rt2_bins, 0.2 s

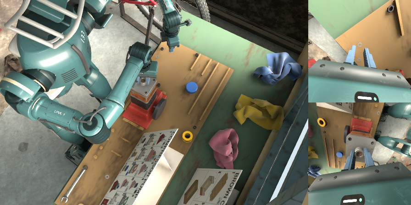R 352 82 266, 0 0 -100, -93 -38 0, 26. L 318 381 60, 0 0 -100, 69 -72 0, 25. Base. Camera 750 -527 1696, -20 35 -91, 87 48 -1

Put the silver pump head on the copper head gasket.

0 128 128 113 128 128 128 254 128 128 128 128 128 128 197 128 128 128
